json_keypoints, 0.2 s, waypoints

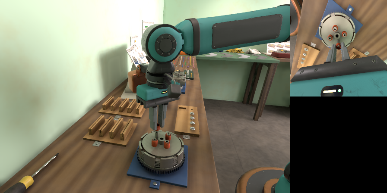R 646 337 107, 0 0 -100, 61 79 0, 16. Camera 532 744 371, 32 -86 -39, -93 -36 1
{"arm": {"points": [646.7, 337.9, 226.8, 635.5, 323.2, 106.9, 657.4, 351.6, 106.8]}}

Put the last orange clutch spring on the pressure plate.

{"arm": {"points": [645.5, 337.9, 223.8, 639.2, 329.4, 103.9, 651.4, 345.2, 103.8]}}
